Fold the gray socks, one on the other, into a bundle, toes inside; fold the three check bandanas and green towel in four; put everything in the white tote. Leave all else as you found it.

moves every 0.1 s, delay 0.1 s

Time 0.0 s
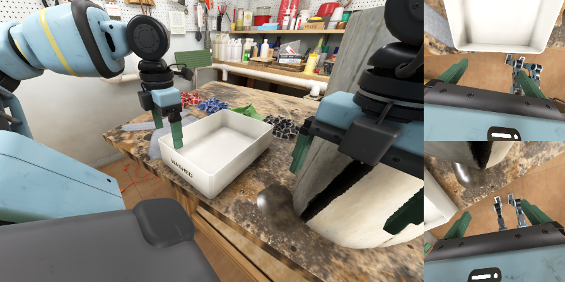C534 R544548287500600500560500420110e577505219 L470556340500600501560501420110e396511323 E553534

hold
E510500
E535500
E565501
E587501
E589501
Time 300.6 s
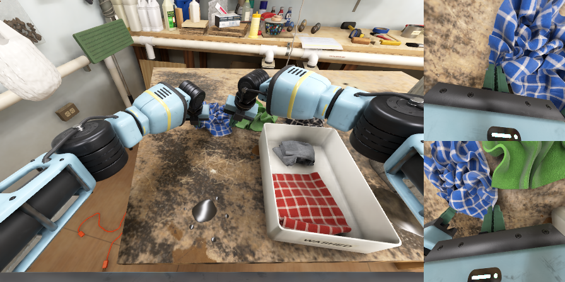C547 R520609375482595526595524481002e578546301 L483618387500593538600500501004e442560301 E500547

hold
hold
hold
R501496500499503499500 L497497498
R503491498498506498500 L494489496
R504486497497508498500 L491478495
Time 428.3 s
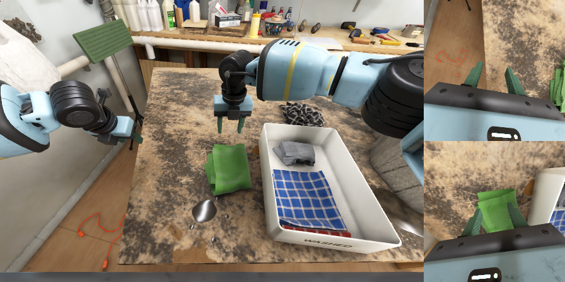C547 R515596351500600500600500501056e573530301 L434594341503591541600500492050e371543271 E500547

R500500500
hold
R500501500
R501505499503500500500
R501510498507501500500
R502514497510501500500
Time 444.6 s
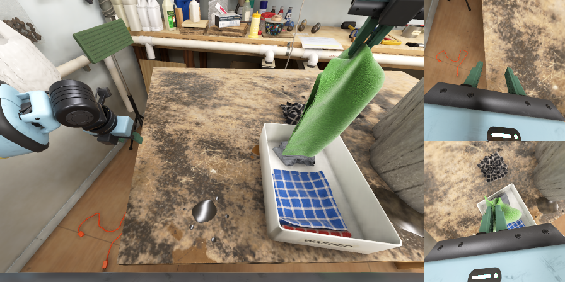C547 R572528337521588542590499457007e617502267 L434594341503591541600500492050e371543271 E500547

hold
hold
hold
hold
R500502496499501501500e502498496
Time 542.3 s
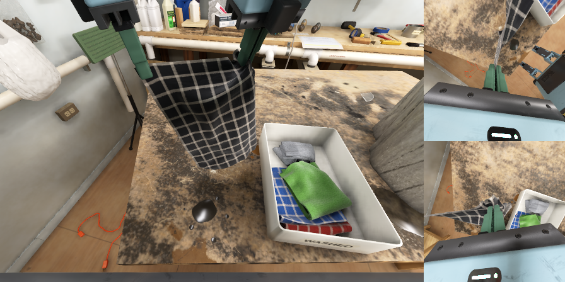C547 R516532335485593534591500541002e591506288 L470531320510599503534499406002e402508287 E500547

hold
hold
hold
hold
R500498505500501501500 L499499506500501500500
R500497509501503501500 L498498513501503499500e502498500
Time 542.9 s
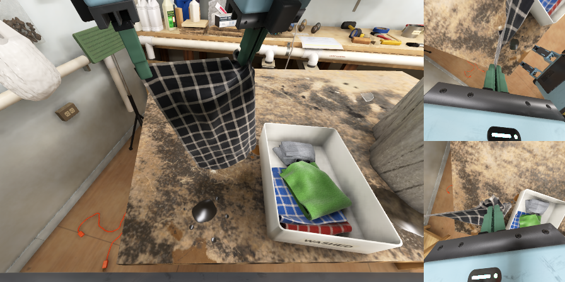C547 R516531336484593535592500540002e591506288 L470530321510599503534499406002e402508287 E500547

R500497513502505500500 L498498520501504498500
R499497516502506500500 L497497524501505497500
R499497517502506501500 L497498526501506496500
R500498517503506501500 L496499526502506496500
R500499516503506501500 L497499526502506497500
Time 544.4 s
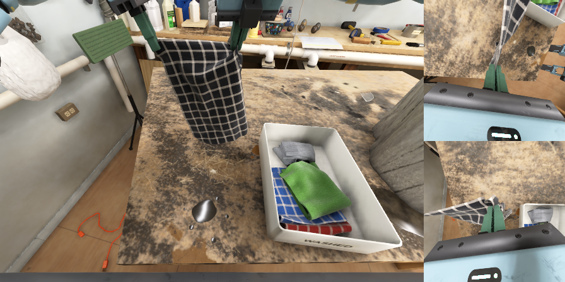C547 R513533359495587549600501509002e579507292 L465533359531595500502500400002e420514296 E500547

R498525496497501499500 L498523496500501497500
R499525492497500500500 L498524491500500498500
R499521489497500500500e507505500 L499521488
R500518484497500500500 L498518484
R499517480497500499500 L498517480e475508493
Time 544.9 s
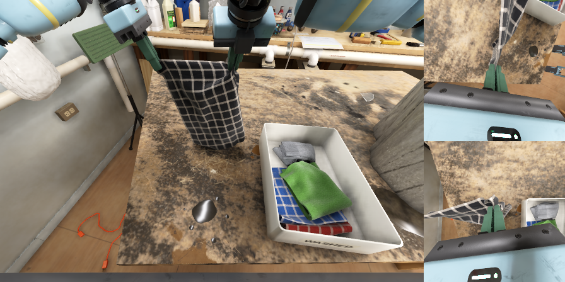C547 R513545353496589545600501508002e582510293 L465544354533594501501501400002e407523295 E500547

R499517478497500499500 L498515477
R499517477497501499500 L499516476
R499517478497501500500 L499516477
R499517480497500500500 L498517479
R499517481497500500500 L498517480499500499500
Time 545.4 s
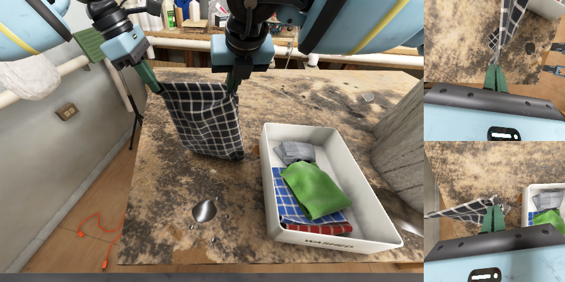C547 R512554342496591540600501508002e586513293 L464553343533594501501501400002e395527290 E500547

R499518481497500499500 L498517480
R498518481497500499500 L498516480
R498517481497500500500 L498517481
R499517481497500500500 L498517481
R499518481497500500500 L498517480
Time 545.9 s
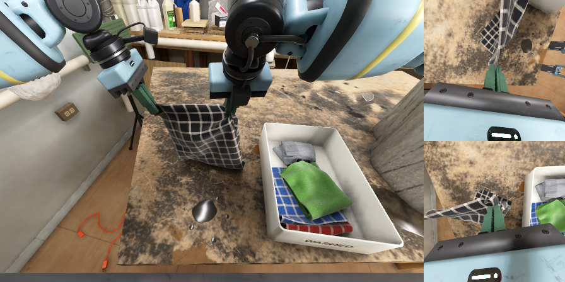C547 R511563331497593536600501508002e588516293 L463562332534594501501500400002e387533286 E500547

R498518481497500499500 L498516480e488504491
R498516481497500499500 L498516481
R499513485497500500500 L498513485
R500511489 L498510489
R500506494 L499504495
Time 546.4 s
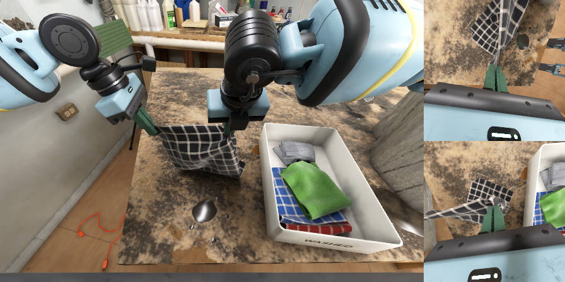C547 R510571323497595531600501508002e589519294 L462570324534594501501500400002e381536282 E500547

L500501498
hold
hold
hold
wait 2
R500503497499500499500 L499503497500501500500
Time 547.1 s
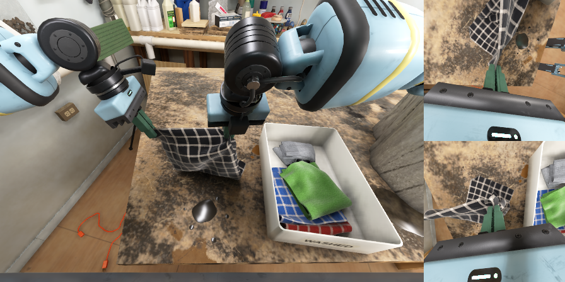C547 R510572322497595531600501508002e589519294 L462571323534594501501500400002e381537282 E500547

R499506494498500499500 L499506493
R499510490498500499500e498501501 L498510490500500499500
R499512488498501499500e498501501 L498511488
R499512487498501499500e499504502 L498512487500500498500
R499512487497500500500e499503501 L498512487
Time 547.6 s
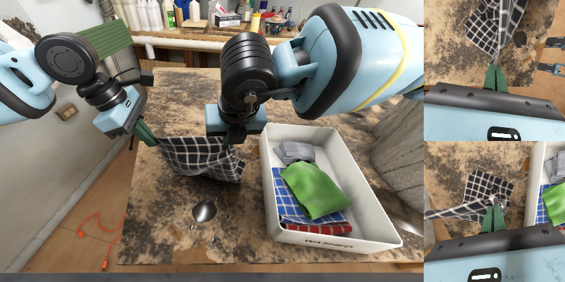C547 R510577317498596528600500507002e588521295 L461576318535594500501500400002e378539279 E500547

R499512488497500500500e499502501 L498511488500501499500
R500513488e498506503 L499512488499501499500
R499509490498500499500e498505502 L499508490
R499508493 L499507492
L499504496
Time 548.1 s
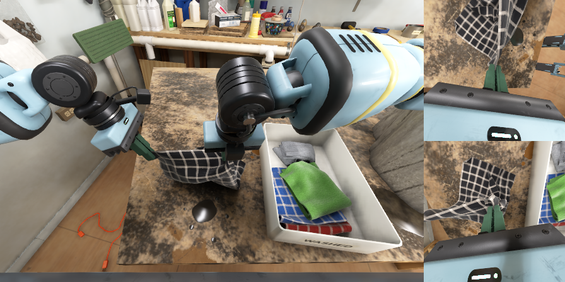C547 R509582312498597524600500507002e587522296 L461581313537593500500500400002e375542276 E500547

hold
R501500499
hold
R500500500500500500534
R501497501500502500500
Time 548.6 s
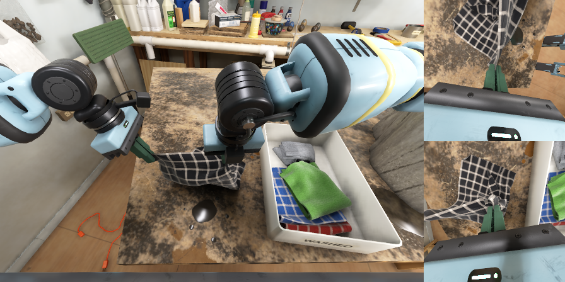C547 R509583311499597524600500508012e587523296 L461582312537593500500500400002e374542275 E500547

R502494501500504500500
R502494501 L500500500
hold
hold
hold
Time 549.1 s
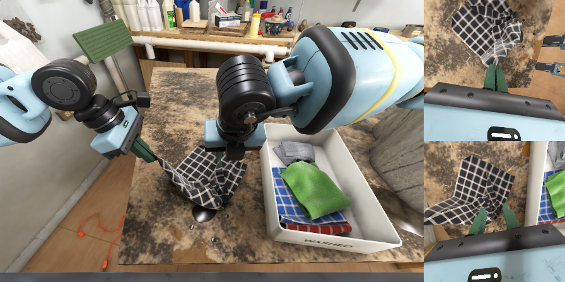C547 R510581312499597524600500504036e587522296 L461582312537593500500500400002e374542275 E500547

R500494504499504500500 L497501500500500498500
R500489508499509500500 L495502500500500497500
R500485512499513501500 L492503501501500497500
R501484515498515501500 L491503501501500496500
R501487516498516500500 L492502501500500496500
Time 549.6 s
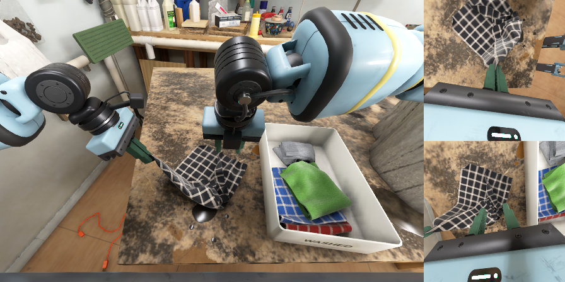C547 R510575316502598522599501486036e585519296 L458583313541591501500500400002e371544271 E500547

R500493517498517500500 L494502501500500496500
R498498518499517500500 L495502502
R497502518499516500500 L496502502500500498500
R494504519499516501500 L496502502
R491506520499517501500 L496503501500500498500
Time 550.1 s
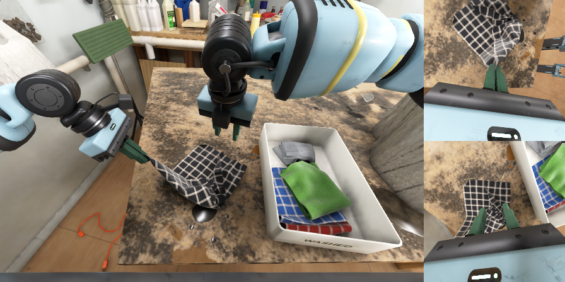C547 R508574326508598517590500457036e579520297 L455584313546589501501500400002e368545268 E500547

R489508521500517501500 L497503501
R488509520500516501500 L497502502500500499500
R487509520499516501500e476503504 L497502502500500499500
R486511519499516500500 L498502502500500498500
R486511518500516500500 L498501502500500498500
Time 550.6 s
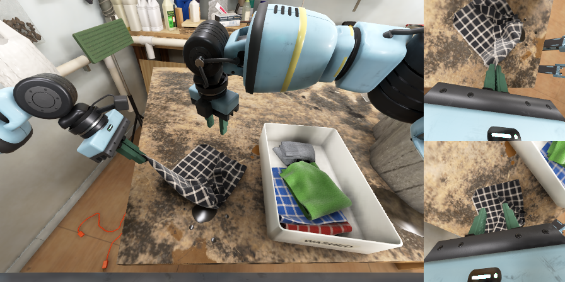C547 R502579337512599512572500431036e566522299 L453585314548588500500500400002e367546266 E500547

R486512517500516501500 L498500502500500498500
R488513515499516501500 L498501501
R489514513499515501500 L498502501500501499500
R489516511500513501500 L498501501500500498500
R490519511501511501500 L498501501
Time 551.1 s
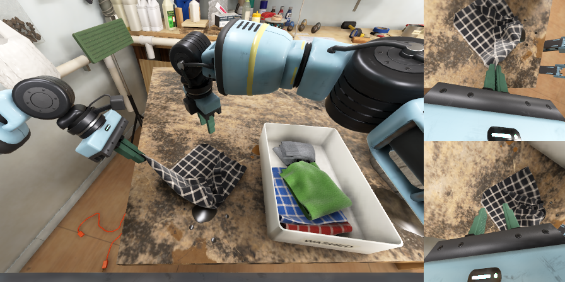C547 R495586345513599507550499413036e554528300 L452585315551586500500500400002e367547265 E500547

R490523510500510501500 L498500500500500499500
R490526509500510501500 L499500500500501499500
R491530508500510500500 L499501501
R491530508500510500500 L498501501500500499500
R492525506500508501500
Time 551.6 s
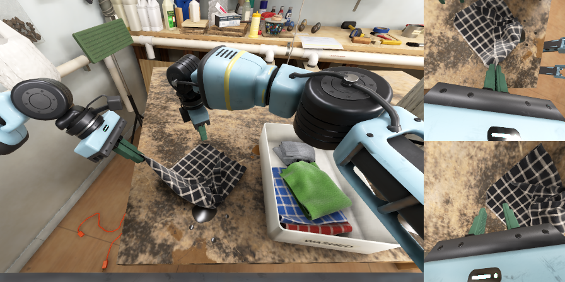C547 R490601349514599504532499405036e543538300 L452586315552585500500500400002e366547264 E500547

R495518503501505501500 L499500500500500499500
R498510501501502500500 L500500500500500499500
R499503501500501500500
R500500500
L500500500
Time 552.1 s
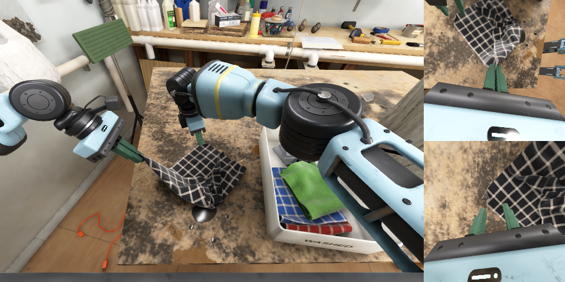C547 R489606350513599503527500404036e541541299 L451586315553585500500500400002e366548263 E500547

hold
R500500501500500500504
R502502503500503501500
R503504505500506502500
R505506507500508503500
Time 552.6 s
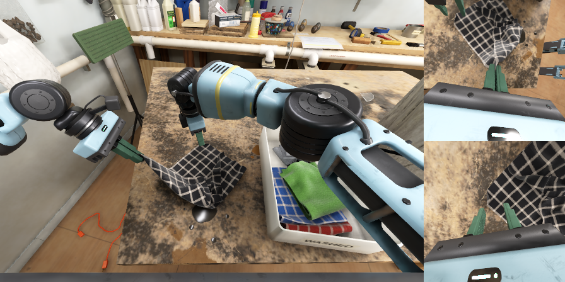C547 R489606351512599503523500403040e541542300 L451586315553585500500500400002e366548263 E500547

R505508508499510504500
R505509507499511504500
R503510505500511504500
R502510504500508503500
R501511503500504501500
